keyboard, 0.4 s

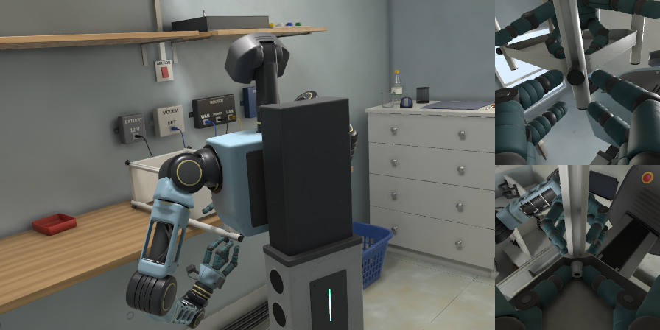R -99 509 1346, -19 68 -71, 54 68 51, 112, tips 19 -92 115, 19 92 115, -19 12 132, -19 -13 132. L -100 549 1294, 55 -70 46, -38 -70 -60, 26, tips 19 21 131, 19 -21 131, -19 -18 131, -19 19 131. Base. Camera 1346, -2 23 97, 100 8 0

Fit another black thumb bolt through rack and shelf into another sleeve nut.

R> a1 w1 L> a9 r10 s3 k22 e33 l22 x1
